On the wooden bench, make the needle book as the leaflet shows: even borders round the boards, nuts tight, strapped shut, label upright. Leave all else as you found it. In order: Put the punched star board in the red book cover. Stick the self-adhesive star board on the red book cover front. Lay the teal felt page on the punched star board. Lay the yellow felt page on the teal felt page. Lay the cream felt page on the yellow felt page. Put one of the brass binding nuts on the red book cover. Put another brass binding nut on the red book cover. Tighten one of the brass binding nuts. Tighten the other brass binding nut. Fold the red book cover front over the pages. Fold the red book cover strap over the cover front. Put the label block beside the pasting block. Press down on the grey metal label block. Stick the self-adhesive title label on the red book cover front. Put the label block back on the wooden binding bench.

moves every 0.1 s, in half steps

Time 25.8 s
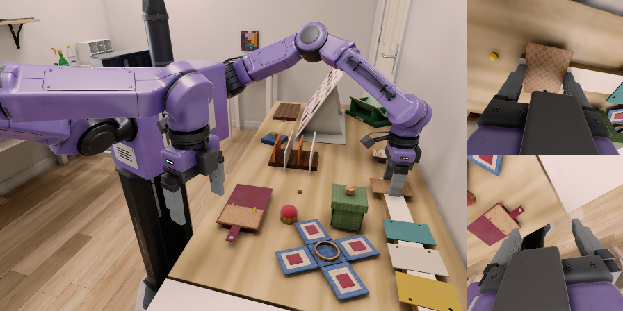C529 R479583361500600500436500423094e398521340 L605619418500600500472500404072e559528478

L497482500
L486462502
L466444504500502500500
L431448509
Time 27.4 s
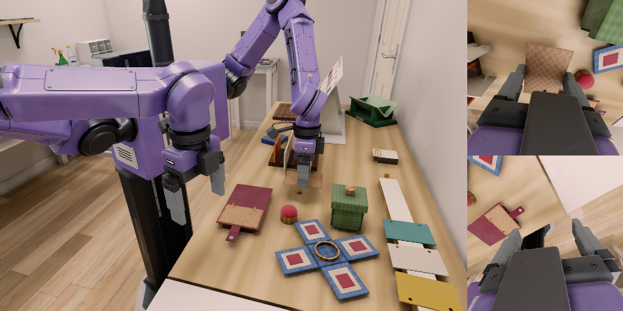C529 R480583361500600500436500423094e399521340 L543609419501600500470500405072e537498482

L369502490
L369502490
L373506493499502502500
L388512493499502502500
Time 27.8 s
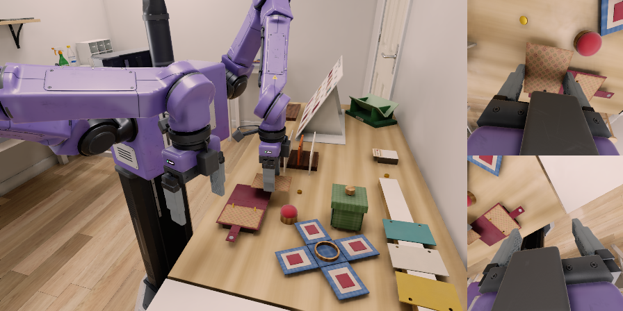C529 R480583360500600500436500423094e399521340 L519609417501600500469501405072e526494475

L410518494
L440524495
L468526498
L487520500e502508481
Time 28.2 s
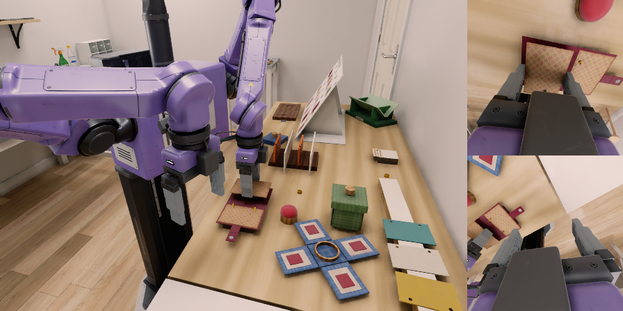C529 R479583360500600500436500423094e399521340 L506613417501600500469500405072e519493469

Le508506493
hold
hold
hold
